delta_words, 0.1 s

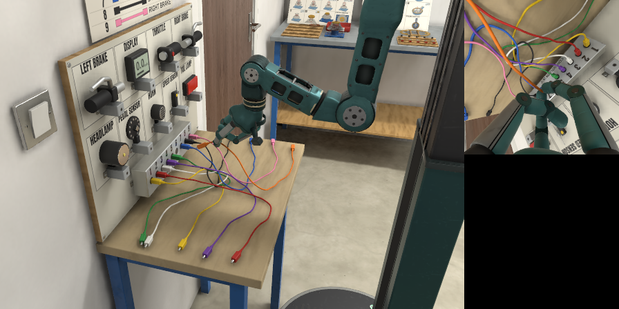R -37 554 1033, -64 75 13, -75 -65 7, 13, tips 0 28 103, 8 4 148, -7 4 148. Base. Camera 1511, 0 50 87, 100 0 0

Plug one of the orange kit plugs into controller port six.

R right 2 up 4 near 21 tipaway 2 ccw 8 close 2t500500501i487493491m513493491 B500500500
